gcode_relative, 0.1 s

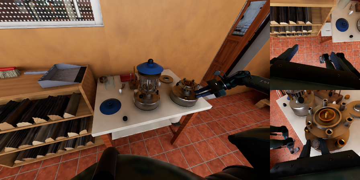R 436 -516 94, 33 64 -70, 89 -45 0, 29. L 320 380 292, 41 -11 -91, -26 -97 0, 110. Base. Camera 111 -19 490, 75 -18 -64, -23 -97 0

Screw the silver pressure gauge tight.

T1 G91 G1 X0.1 Y-0.2 Z0.0 A0.1 B0.2 C-7.3 S17.3
